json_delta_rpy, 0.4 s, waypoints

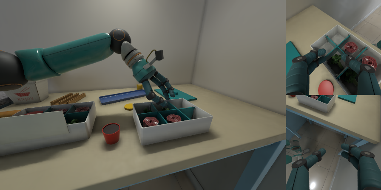R 404 -235 96, 33 56 -76, 93 -34 16, 39, tips 0 -29 146, 12 27 146, -12 28 147. L 481 142 72, 14 -66 -74, -99 -4 -16, 38, tips 0 28 145, 12 -27 146, -12 -27 146. Base. Head 32 20. Camera 187 49 196, 80 49 -35, 53 -85 0

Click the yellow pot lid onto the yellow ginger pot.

{"right": {"position": {"x": 0.0, "y": 0.0, "z": -0.1}, "thumb": {"thumb_x": 0.0, "thumb_y": 0.0, "thumb_z": -0.7}, "index": {"index_x": 0.0, "index_y": -0.2, "index_z": -0.1}, "middle": {"middle_x": 0.0, "middle_y": 0.3, "middle_z": -0.7}}, "left": {"position": {"x": 1.4, "y": 7.4, "z": 1.3}, "rotation": {"roll": 1.8, "pitch": 1.5, "yaw": 6.0}, "grip": 0.60, "thumb": {"thumb_x": 0.0, "thumb_y": 18.8, "thumb_z": 0.0}, "index": {"index_x": 0.0, "index_y": -18.6, "index_z": 0.0}, "middle": {"middle_x": 0.0, "middle_y": -18.8, "middle_z": 0.0}}, "base": {"forward": -0.1, "left": 0.1, "turn_left": 0.0}}
